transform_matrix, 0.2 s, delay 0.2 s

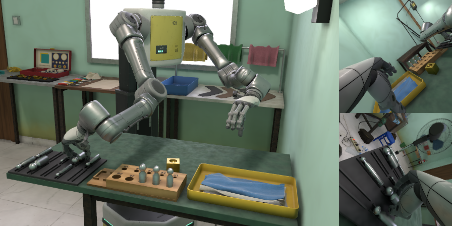R 335 -618 809, -22 39 -90, -87 -50 0, 36, tips 14 25 134, 26 77 135, 7 77 135, -11 43 71. L 716 -213 928, 13 -48 -87, -24 84 -49, 93, tips 10 4 133, 25 -106 136, 6 -106 136, -11 -107 132. Base. Camera 1356 -1152 1303, -69 66 -28, 69 73 2
right matrix: 0.446 -0.869 -0.215 0.335 -0.778 -0.496 0.385 -0.618 -0.441 -0.004 -0.897 0.809; gripper: 0.036; thumb: 0.014 0.025 0.134; index: 0.026 0.077 0.135; middle: 0.007 0.077 0.135; ring: -0.011 0.043 0.071
left matrix: -0.962 -0.239 0.133 0.716 -0.274 0.836 -0.476 -0.213 0.002 -0.495 -0.869 0.928; gripper: 0.093; thumb: 0.010 0.004 0.133; index: 0.025 -0.106 0.136; middle: 0.006 -0.106 0.136; ring: -0.011 -0.107 0.132
base: 0.000 0.000 0.000

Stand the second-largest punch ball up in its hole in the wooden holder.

right matrix: 0.447 -0.868 -0.214 0.334 -0.779 -0.496 0.384 -0.618 -0.440 -0.005 -0.898 0.809; gripper: 0.028; thumb: 0.015 0.029 0.134; index: 0.026 0.072 0.135; middle: 0.007 0.072 0.135
left matrix: -0.962 -0.239 0.133 0.716 -0.274 0.836 -0.477 -0.213 0.003 -0.495 -0.869 0.928; gripper: 0.094
